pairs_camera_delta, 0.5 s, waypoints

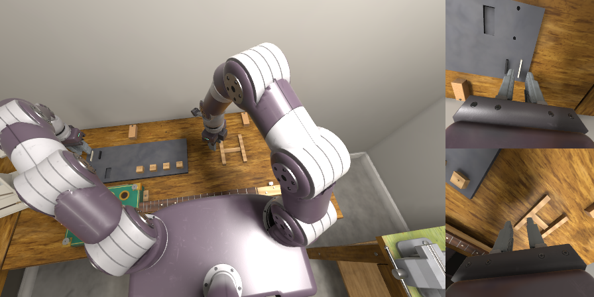R -30 -19 780, 0 48 88, 49 -77 42, 31. L -575 8 803, 1 49 87, -99 12 -6, 25. Base. Camera 785, 0 -48 -88

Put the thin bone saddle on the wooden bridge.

L: position x=-1 y=+20 z=+41 rotation rx=+0.3 ry=-0.3 rz=+0.0 | base forward=+0 left=+0 turn_left=+0.0
